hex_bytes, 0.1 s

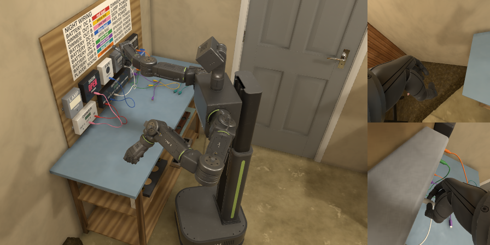R -374 1133 1938, -38 92 -11, 37 26 89, 0, tips 9 31 90, 15 48 93, 5 38 52, -8 35 47, -18 35 43. L -188 1058 1011, -7 99 12, 86 0 51, 12, tips 14 -22 91, 14 -57 91, 5 -36 62, -8 -34 56, -18 -33 50. Base. Camera 2120, 2 64 77, 100 -3 0

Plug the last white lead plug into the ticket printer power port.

7E88057F9800800800FFF800800800800800800800800800800800800800800800800800800800800800DAF800800800800800800800800800800800800800800800800800800
